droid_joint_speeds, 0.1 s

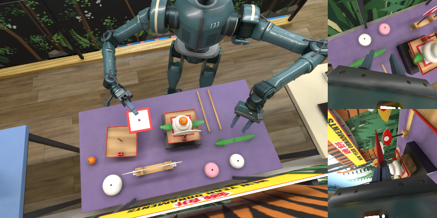R joints 29 61 -28 100 -52 33 28, 553 -237 227, 61 78 -13, -9 -10 -99, 3. L joints 111 62 -108 112 -103 58 40, 533 253 219, 56 -15 -82, -26 -97 0, 44. Torso joints 427. Base. Camera 798 -29 1020, -34 -9 -94, -19 98 -3

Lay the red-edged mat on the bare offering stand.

[0.01, -0.02, -0.01, -0.03, 0.00, 0.02, -0.01, 0.96, -0.01, -0.02, 0.00, -0.02, 0.00, 0.00, 0.00, 0.60, 0.000, 0.032, -0.030, 0.05]
